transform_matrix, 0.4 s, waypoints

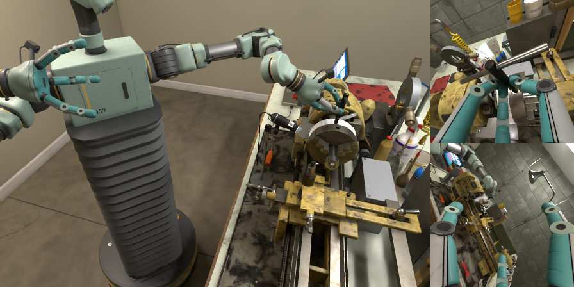R 347 -54 632, 25 97 -7, 88 -19 44, 142, tips 0 -82 147, 71 41 147, -71 41 147. L 492 615 437, 49 71 -51, 86 -50 12, 5, tips 0 22 144, 4 -2 147, -5 -1 146. Camera 997 -73 930, -69 35 -64, 46 89 -1
right matrix: -0.407 0.879 0.249 0.347 0.173 -0.194 0.966 -0.054 0.897 0.436 -0.073 0.632; gripper: 0.142; thumb: 0.000 -0.082 0.147; index: 0.071 0.041 0.147; middle: -0.071 0.041 0.147
left matrix: 0.168 0.856 0.490 0.492 0.492 -0.503 0.710 0.615 0.854 0.121 -0.506 0.437; gripper: 0.005; thumb: 0.000 0.022 0.144; index: 0.004 -0.002 0.147; middle: -0.005 -0.001 0.146

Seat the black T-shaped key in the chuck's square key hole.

right matrix: -0.408 0.878 0.250 0.347 0.172 -0.195 0.966 -0.055 0.897 0.437 -0.071 0.632
left matrix: 0.252 0.812 0.526 0.492 0.427 -0.581 0.693 0.625 0.869 0.050 -0.493 0.432; gripper: 0.039; thumb: 0.000 -0.006 0.127; index: -0.033 0.019 0.105; middle: 0.033 0.019 0.105
